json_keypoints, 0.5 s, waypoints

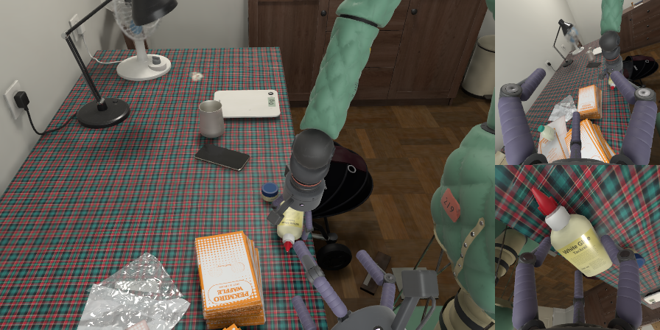R 498 -87 20, 5 -17 -98, 98 -17 8, 81. L 523 255 309, 31 -95 -7, -95 -31 1, 102. Camera 608 555 722, 0 -77 -64, -100 1 -1
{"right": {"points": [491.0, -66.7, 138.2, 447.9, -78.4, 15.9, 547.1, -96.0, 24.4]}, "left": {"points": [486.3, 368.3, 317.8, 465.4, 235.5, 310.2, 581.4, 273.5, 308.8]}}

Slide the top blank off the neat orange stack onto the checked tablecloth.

{"right": {"points": [488.1, -70.8, 164.5, 451.6, -78.1, 40.9, 544.8, -95.0, 51.0]}, "left": {"points": [484.5, 351.3, 316.5, 472.8, 220.0, 297.1, 580.7, 262.3, 292.4]}}
